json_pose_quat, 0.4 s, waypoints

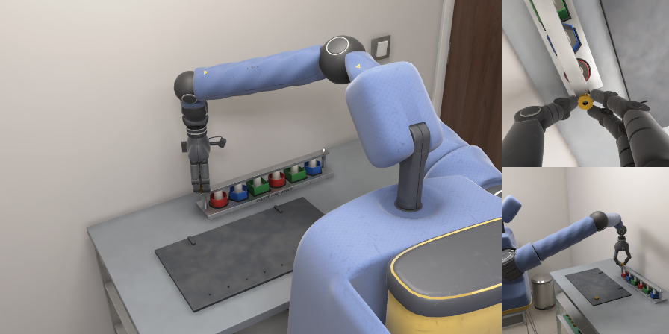R 897 136 906, 0 1 -100, -95 31 0, 16, tips 0 -23 176, 15 17 177, -15 14 177. Base. Camera -563 487 1822, 82 -29 -50, -36 -93 -6
{"arm": {"position": [0.897, 0.136, 0.906], "rotation": [0.006, -0.588, 0.809, 0.005], "gripper": 0.016, "thumb": [0.000, -0.023, 0.176], "index": [0.015, 0.017, 0.177], "middle": [-0.015, 0.014, 0.177]}, "base": [0.000, 0.000, 0.000]}

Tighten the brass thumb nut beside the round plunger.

{"arm": {"position": [0.896, 0.132, 0.907], "rotation": [0.001, -0.397, 0.918, 0.004], "gripper": 0.002, "thumb": [0.000, -0.015, 0.173], "index": [0.015, 0.013, 0.176], "middle": [-0.015, 0.010, 0.176]}}
